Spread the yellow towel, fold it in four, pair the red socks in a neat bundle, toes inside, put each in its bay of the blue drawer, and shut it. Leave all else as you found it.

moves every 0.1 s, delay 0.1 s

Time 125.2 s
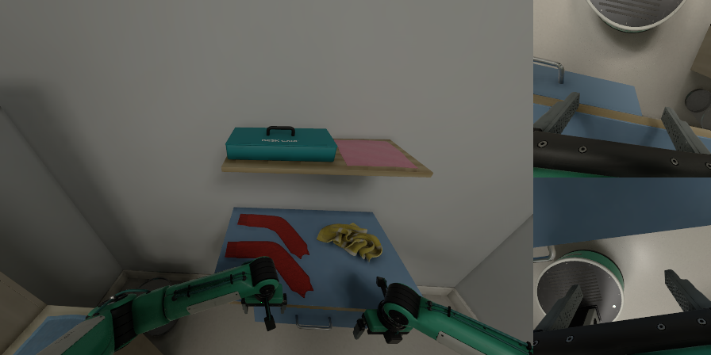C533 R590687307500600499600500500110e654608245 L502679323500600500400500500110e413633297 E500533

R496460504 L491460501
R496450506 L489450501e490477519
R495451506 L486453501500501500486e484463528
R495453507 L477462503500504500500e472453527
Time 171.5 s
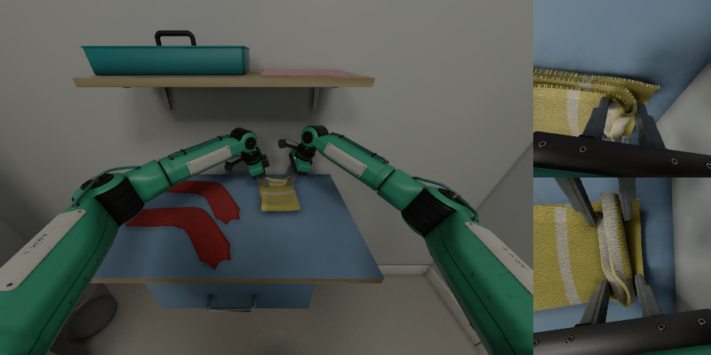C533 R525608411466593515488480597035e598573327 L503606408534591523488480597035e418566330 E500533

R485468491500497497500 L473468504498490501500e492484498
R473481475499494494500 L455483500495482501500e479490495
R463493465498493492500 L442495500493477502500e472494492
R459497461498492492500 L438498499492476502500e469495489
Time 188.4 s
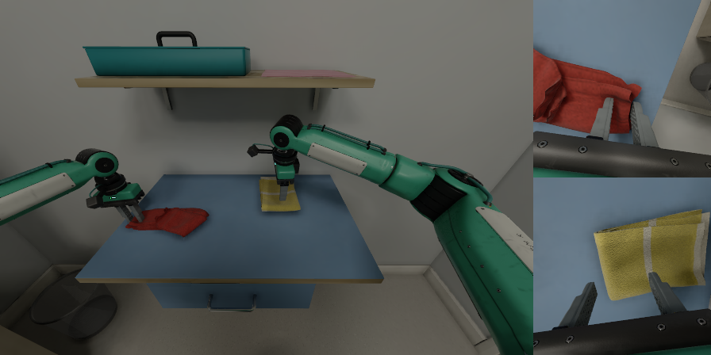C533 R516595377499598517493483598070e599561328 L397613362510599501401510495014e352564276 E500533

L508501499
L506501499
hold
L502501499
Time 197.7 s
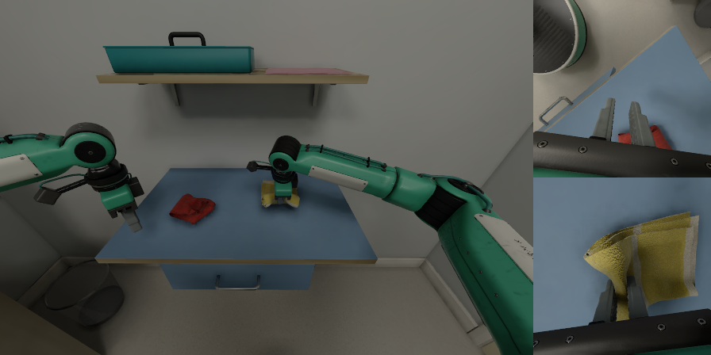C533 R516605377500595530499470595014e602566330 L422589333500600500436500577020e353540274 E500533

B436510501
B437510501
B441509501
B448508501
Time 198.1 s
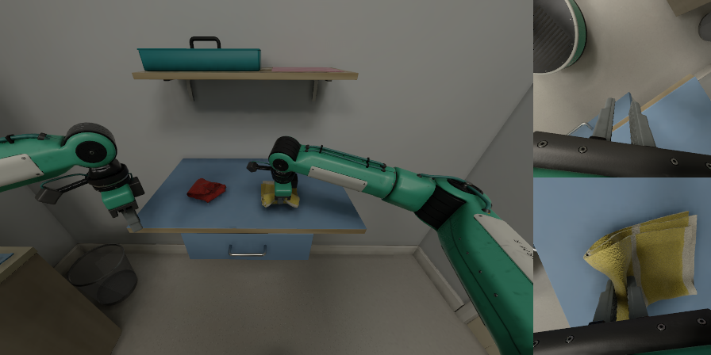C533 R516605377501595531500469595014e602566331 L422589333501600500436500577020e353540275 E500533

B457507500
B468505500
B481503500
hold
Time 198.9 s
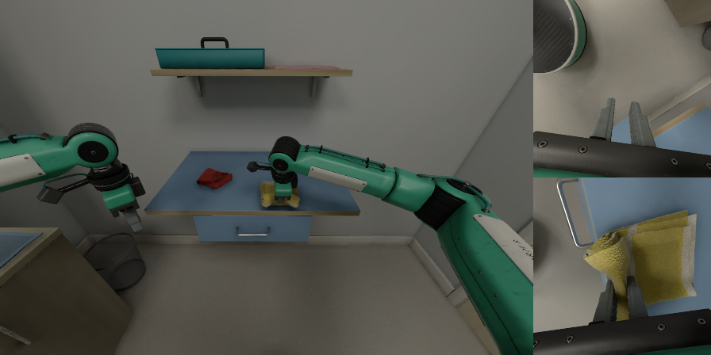C533 R516606377500595531500469595014e602566327 L422589333500600500436500577020e352540271 E500533

hold
hold
hold
hold
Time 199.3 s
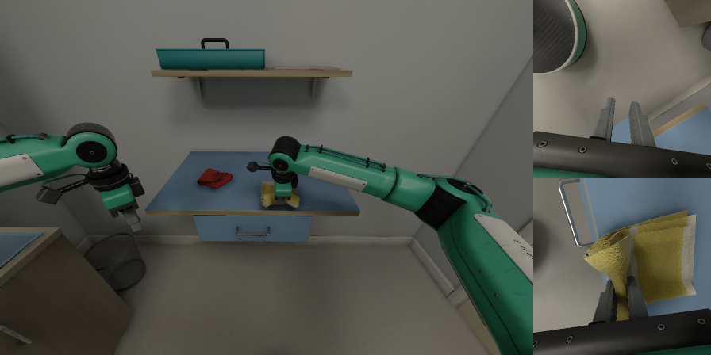C533 R516605377501595531500469595014e602566327 L422589333501600500436500577020e352540272 E500533

hold
L522510506506504505500
L543521514513508509500
L556527519515510511500e535484553
L555527519516509511500e542485555
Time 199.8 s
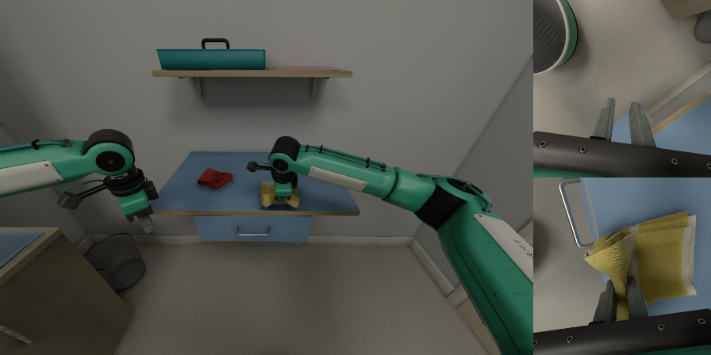C533 R516605377501595531500469595014e602566327 L431593337494599509440490580020e357537280 E500533

L554527518516509511500e548488556
L553527517516510511500e554492555
L553527517516510511500
L553527517516510511505
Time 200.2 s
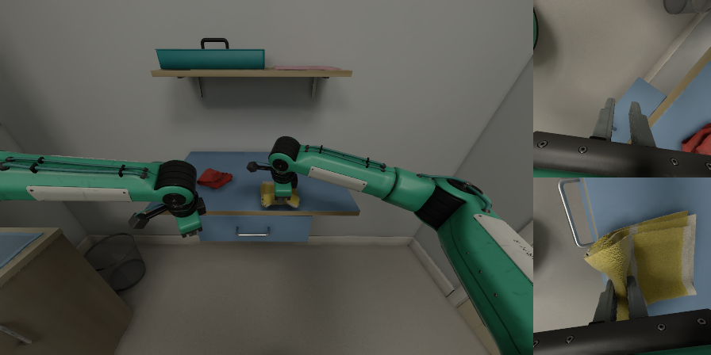C533 R516605377501595531500469595014e602566327 L452605345481593532455463581020e376532302 E500533

L551527515516510511500
L549527514517511511509e571511539
L547528512517511511500e573514533
L545528511517511512508e575518527
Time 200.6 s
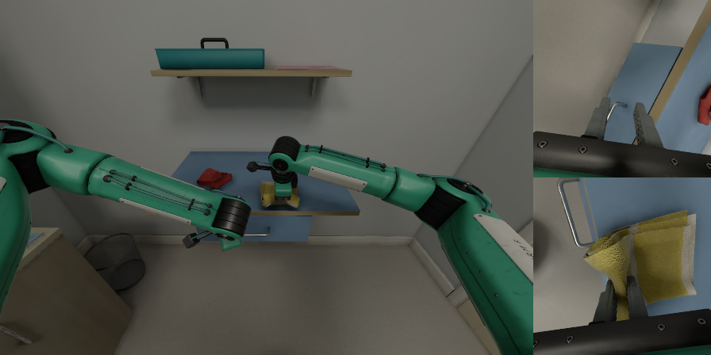C533 R516605377500595531500469595014e601566327 L473617352473579555475439575032e404534321 E500533

L544528510517511512500
L541526509516510511500
L526516505511506507500
L509506501
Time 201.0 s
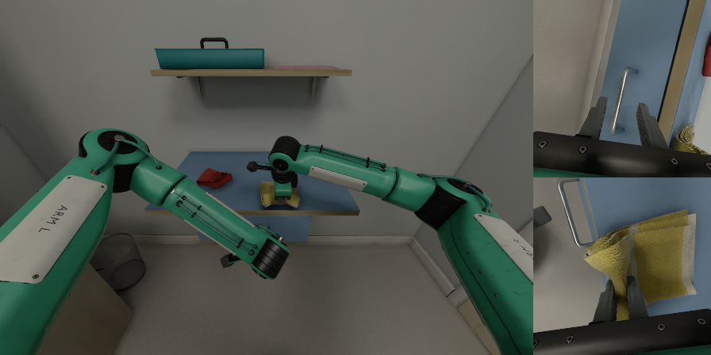C533 R516605377500595531500469595014e601566327 L492628356471558576497420560040e434543331 E500533

hold
hold
hold
hold
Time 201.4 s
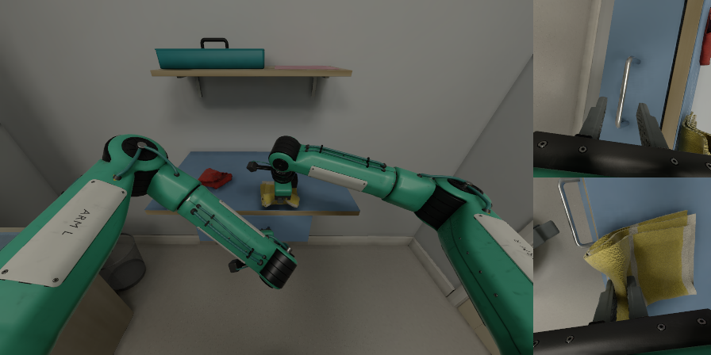C533 R516605377500595531500469595014e601566327 L494630357471555579500418557040e438545331 E500533

L499499500
L498499500
hold
L499500499
hold
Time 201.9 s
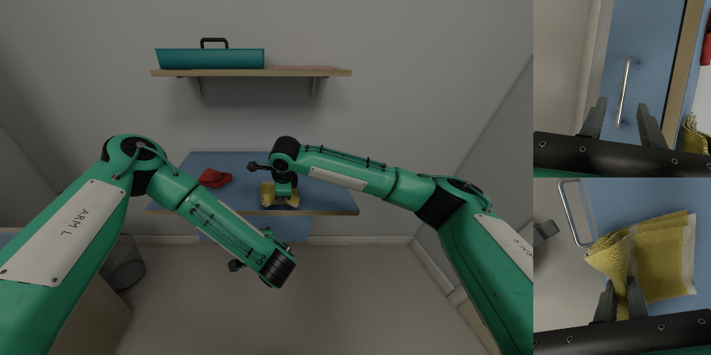C533 R516605377500595531500469595014e601566327 L494630357471555578500418557040e438545331 E500533

hold
L497503506
L494508513
L493511517
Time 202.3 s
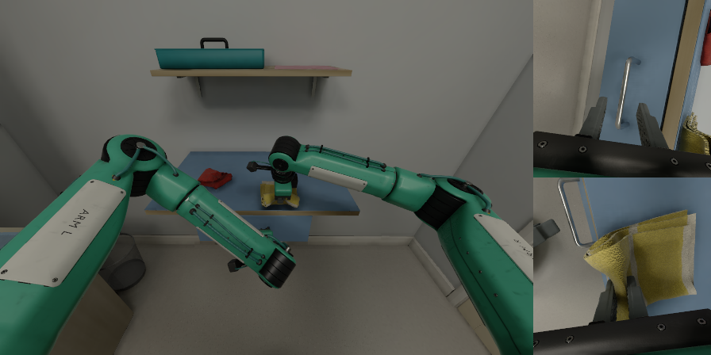C533 R516605377500595531500469595014e601566327 L493631358471555578500418557040e437545331 E500533

L493511516e495504501
L493510516
L494509515
L496506509
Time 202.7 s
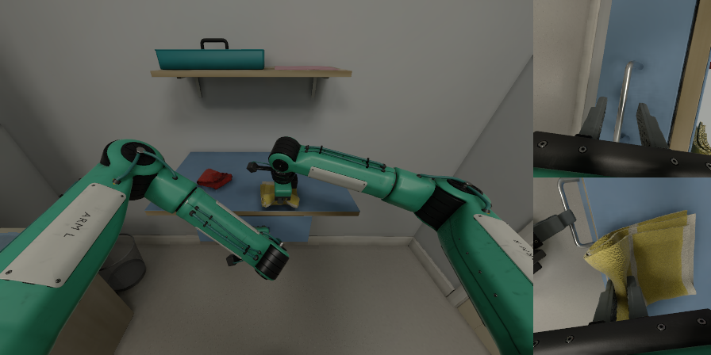C533 R516606377500595531500469595014e601566327 L490636365471555578500418557040e435548332 E500533

hold
hold
L500499499500501500460
L500499499
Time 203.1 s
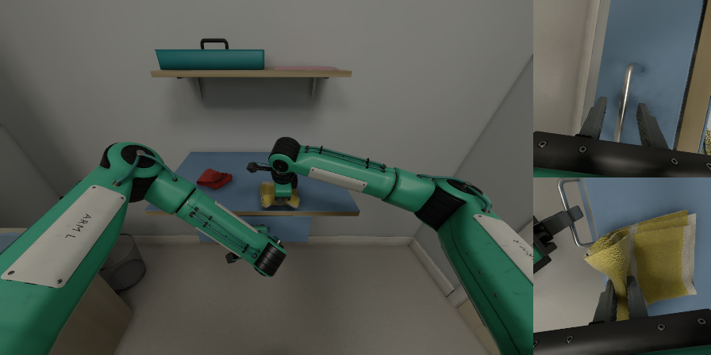C533 R516606377500595531500469595014e601566327 L490638368471555578500418557040e434549332 E500533

L500499499500500500500
hold
hold
hold
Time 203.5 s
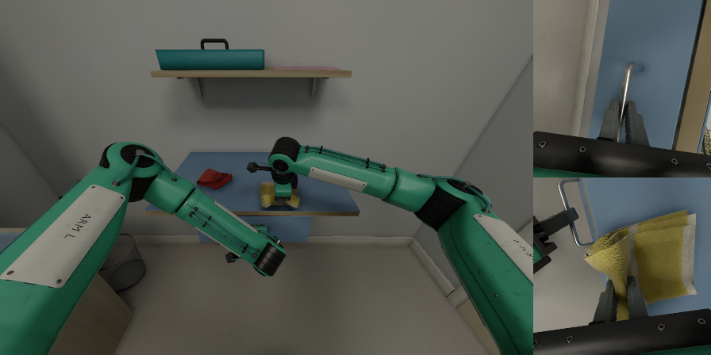C533 R516606377500595531500469595014e601566327 L490638368471555579500418557010e434549332 E500533

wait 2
L499500489499500500500
L499500478497500500500
L499500464494500500500e501499499
L499500456493500501500e501498500
L499500451492500501500e503502500
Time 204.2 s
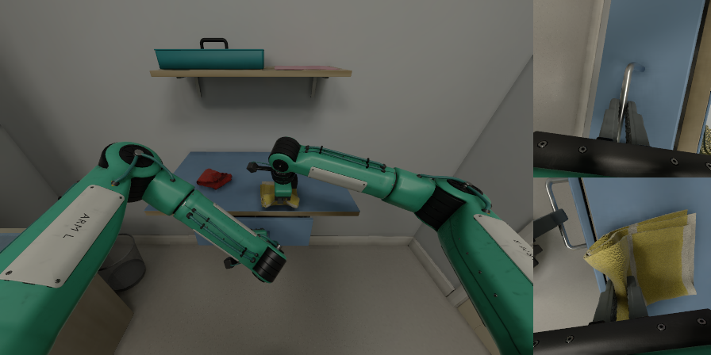C533 R516605377500595531500469595014e601566327 L489637361471557577500420560010e434548331 E500533

L499500450492500501500e503504501
L499500449492500501500e505506501
L499500448492500501500e505505502
L498500448491500501500e507507501
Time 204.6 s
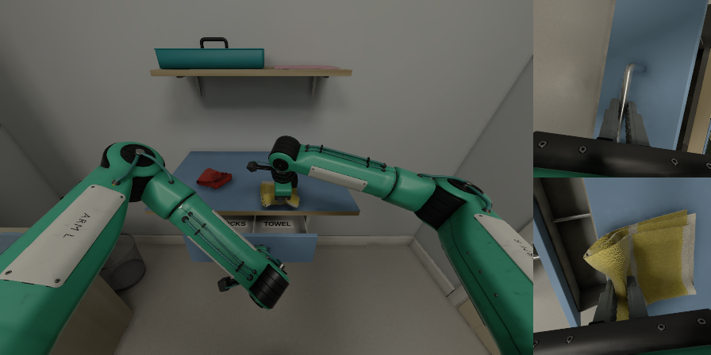C533 R516605377500595531500469595014e601566327 L489638342471564571500426567010e435549332 E500533

L498500449491500501500e508509501
L498500450492501501500
L499500450492501501500e514510501
L499500450492500501500e523500500
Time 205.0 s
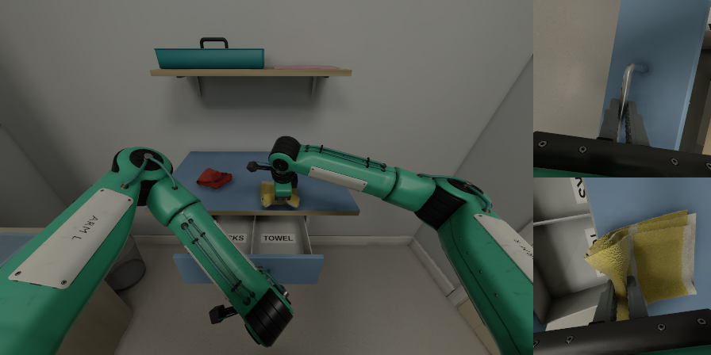C533 R516605377500595531500469595014e601566327 L489638323472571564500433574010e439552332 E500533

L498500452492500501500e526495499
L498500458493500501500e526492498
L498500466494500501500e522491498
L498500479e514494498
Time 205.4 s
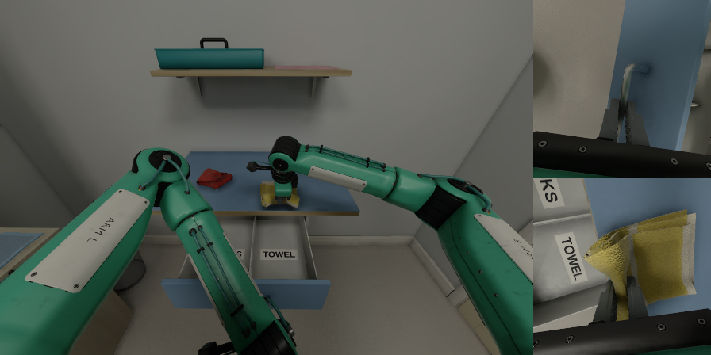C533 R516605377500595531500469595014e601566327 L489638305472577558499440580010e449552332 E500533

Le505497499
hold
hold
R499504481 L498500496499500501526
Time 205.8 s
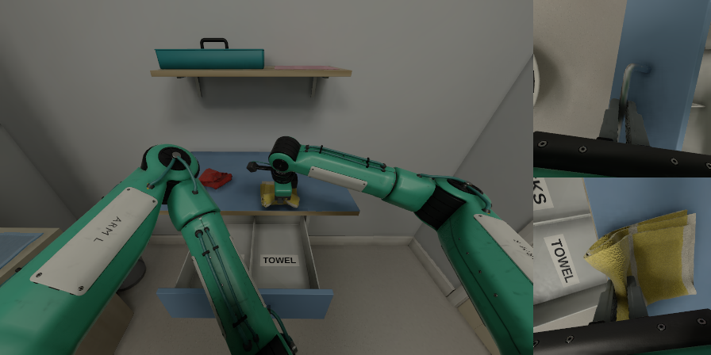C533 R516605377500595531500469595014e601566327 L489638301472578556500442581010e454550331 E500533

R499509463 L499498495498500501500
R500512456 L503488490495500501500
R500514459 L507476486491500501500
R500522464497500500500 L507464489484500500500
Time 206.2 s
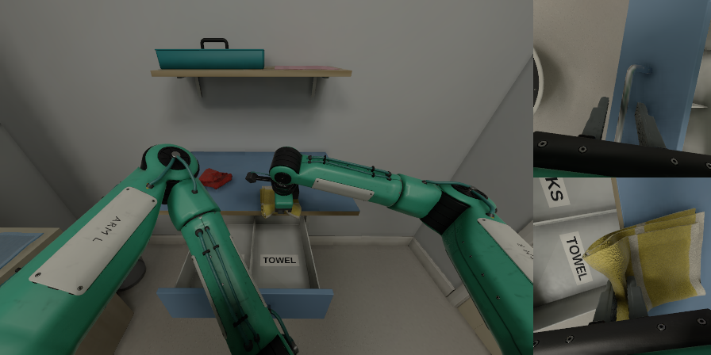C533 R516609366500595532500468595014e605569326 L490636299471579553500444583036e453549332 E500533

R500529470496500500500 L504455497478500500500
R499534475495500500500 L501451508477500500500
R498537477494501500500e503520496 L500452517480500500500
R499537478493501500500e502519496 L500456528488500500500
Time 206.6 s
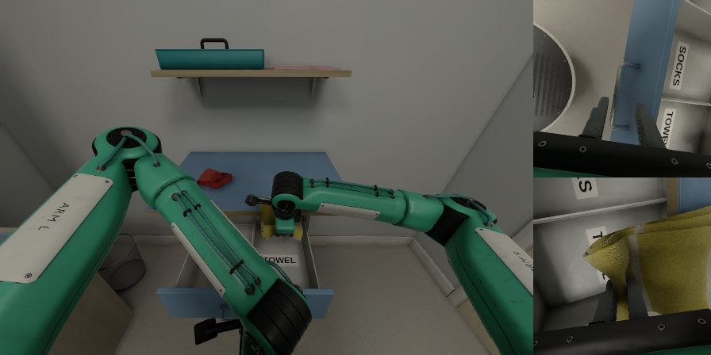C533 R516620353500596527500473596014e607576324 L492619297470591530501469595036e436539330 E500533

R500534478491500500500 L499461537
R500529479486500501500 L498466543
R500526480480500500500 L494471546500500500510
R499522480478500500500 L488478551499501498500
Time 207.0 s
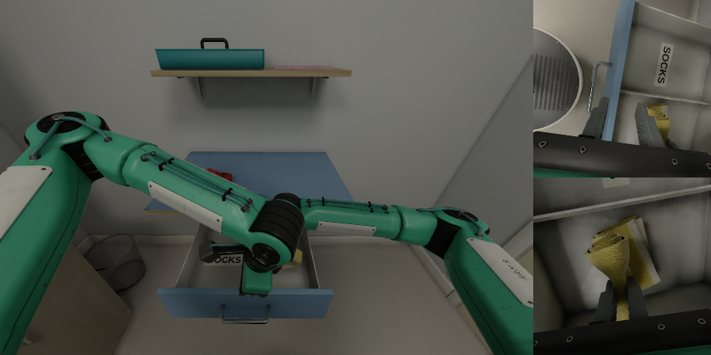C533 R516635344500599514501486599014e607584322 L491602312471594520501480598036e421532326 E500533

R499519480479500500500 L482486555498502496509
R499517479480500500500 L477492557498503495500
R500516478481500500500 L474495558498503495509e466512490
R500515477482500501500 L473496559498503496500e472510491
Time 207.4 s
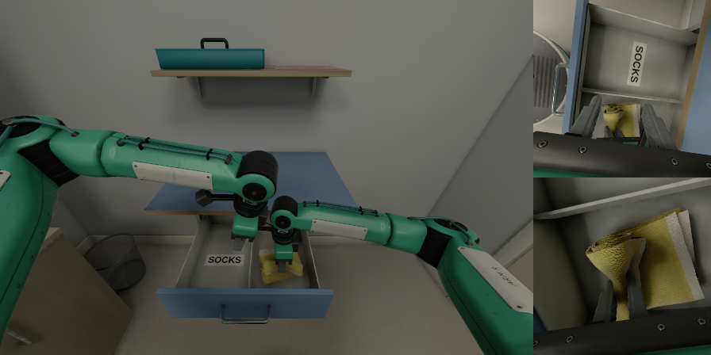C533 R516644335500599484501516599014e606591321 L485596334476595517502483599054e406534322 E500533

R500514478483500500500 L474496559498503496510e479510493
R500509486489500500500 L475497559497503495500e484511495
L474497559497503495509e491511498
L474496559498503495500e497510501
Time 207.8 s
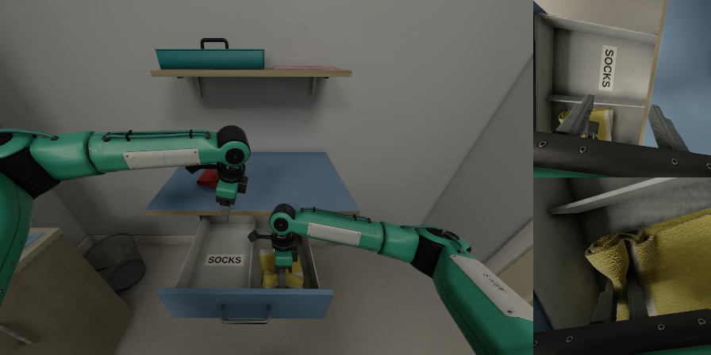C533 R516650327500593463500537593014e604597319 L474594359483598513506488599073e396538319 E500533

L475496559498504495509e503509504
L475496559498504495500
L475496560498503496510
L475496560498503496500
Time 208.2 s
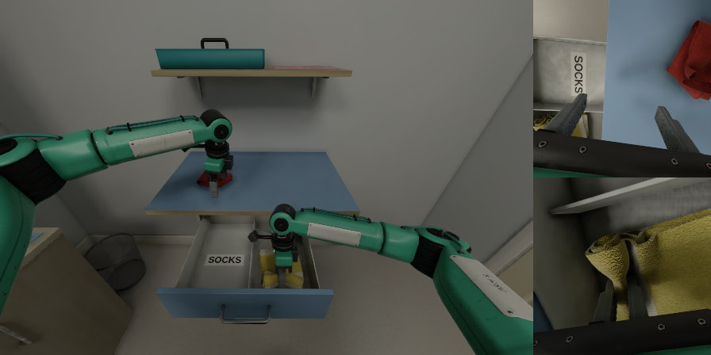C533 R516649327500593463501537593014e604597319 L462592384491599509510492599091e396542319 E500533

L476497558498503496509
L478497553498503496500e536506515
L481497548498502497500e546504516
L486496538499502497500
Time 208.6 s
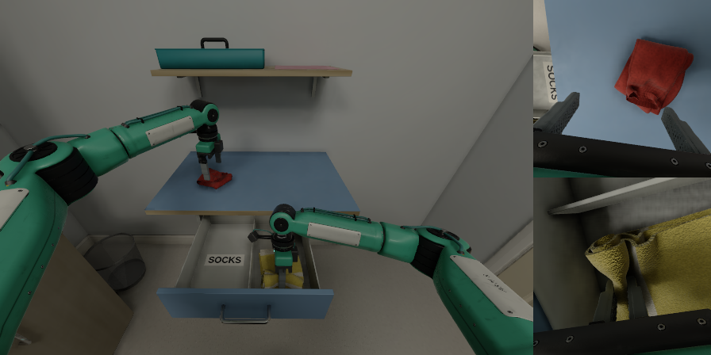C533 R516649327500593463501537593014e604597319 L451591408498600504514496599110e407545325 E500533

L493497519
L499498505
hold
hold
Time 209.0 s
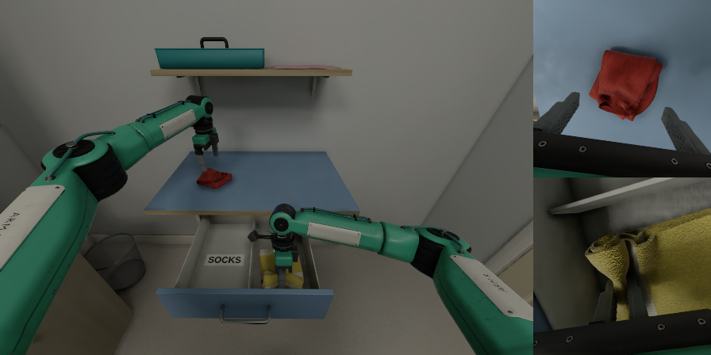C533 R516649327500593463501537593014e604597319 L447590419501600503515497599110e417546328 E500533

hold
L501500498
R500500499 L502500497
R499500499 L502499497
